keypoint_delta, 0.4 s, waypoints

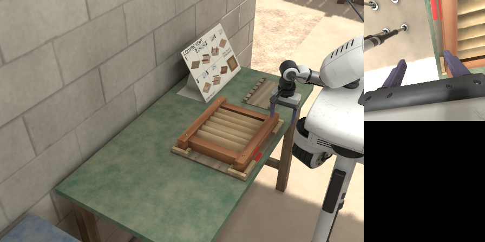R 384 977 1293, 1 100 0, -84 0 54, 80. Base. Camera 1171, -2 60 80, 100 4 0

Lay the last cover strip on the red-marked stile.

done
